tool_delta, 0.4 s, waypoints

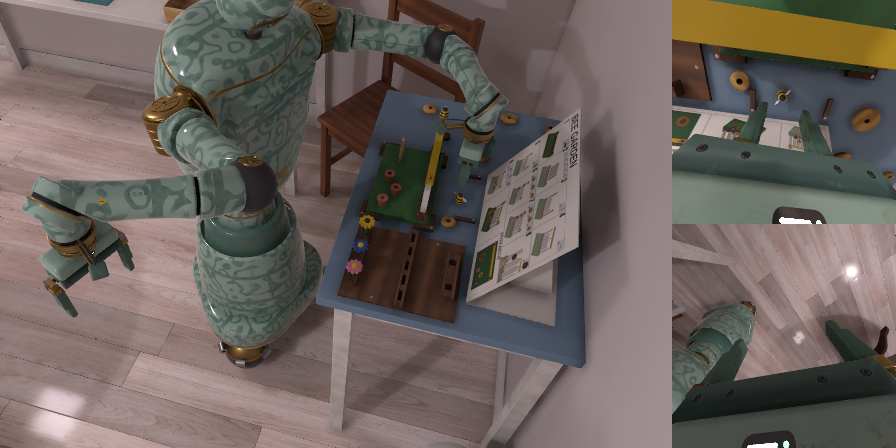R -387 811 546, 0 100 0, -59 0 -81, 110. L 340 946 979, -1 100 0, 36 0 93, 45. Base. Camera 1038, 2 76 65, 100 -3 0

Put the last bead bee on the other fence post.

R500500500 L499500521500499502500 B500500500
